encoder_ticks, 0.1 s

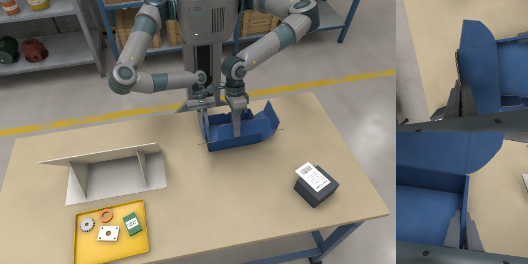R joints 82 29 -117 131 -157 89 -65, 557 -110 33, 67 1 -74, 2 -100 0, 8. L joints 106 9 -107 81 90 -73 -16, 724 -20 219, 32 1 -95, -95 -2 -32, 2. Torso joints 698. Base. Camera 1367 -257 1068, -62 9 -78, 18 98 -4
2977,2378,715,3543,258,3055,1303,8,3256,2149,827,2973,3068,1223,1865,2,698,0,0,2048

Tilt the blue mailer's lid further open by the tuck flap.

2973,2379,712,3541,252,3050,1304,0,3242,2149,755,3067,2831,1301,2052,0,697,0,0,2048
